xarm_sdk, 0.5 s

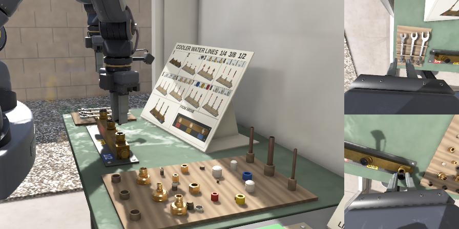R 382 36 887, 0 0 -100, 37 -93 0, 22. L 409 492 950, 0 0 -100, 0 -100 0, 24. Base. Camera 195 -843 1131, 34 91 -26, 94 -35 1
right.set_servo_cartesian([381.8, 35.9, 887.4, 179.9, 0.2, 21.6])
right.set_gripper_position(166)
left.set_servo_cartesian([408.6, 492.2, 950.2, 179.9, 0.2, -0.1])
left.set_gripper_position(183)
base.move(0.0, 0.0, 0.0)

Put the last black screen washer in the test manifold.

right.set_servo_cartesian([381.4, 35.8, 865.5, 179.9, 0.3, 21.6])
right.set_gripper_position(150)
left.set_servo_cartesian([408.8, 492.1, 950.1, 179.9, 0.2, -0.1])
base.move(0.0, -0.1, 0.0)
